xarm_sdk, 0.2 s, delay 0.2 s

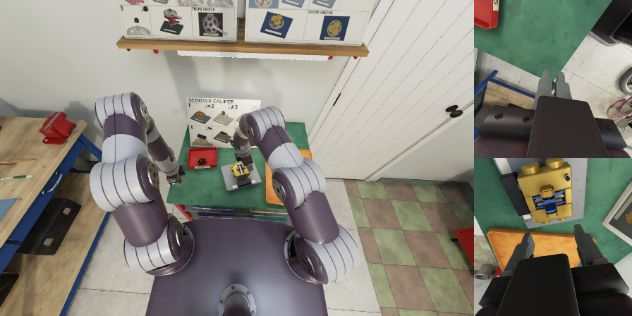R 490 -33 132, 11 -21 -97, 95 32 3, 68. L 361 295 145, -1 1 -100, -95 -32 0, 10. Base. Camera 13 6 920, 54 2 -84, 4 -100 0
right.set_servo_cartesian([489.6, -33.3, 132.1, 178.1, 13.8, 108.5])
right.set_gripper_position(619)
left.set_servo_cartesian([360.6, 295.3, 144.8, 179.7, 0.5, -71.6])
left.set_gripper_position(93)
base.move(0.0, 0.0, 0.0)

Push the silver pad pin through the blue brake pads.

right.set_servo_cartesian([510.1, -118.2, 137.1, 178.7, 9.0, 108.7])
right.set_gripper_position(850)
left.set_servo_cartesian([398.5, 203.6, 141.6, 179.8, 0.3, -71.6])
left.set_gripper_position(74)
base.move(0.0, 0.1, 0.0)
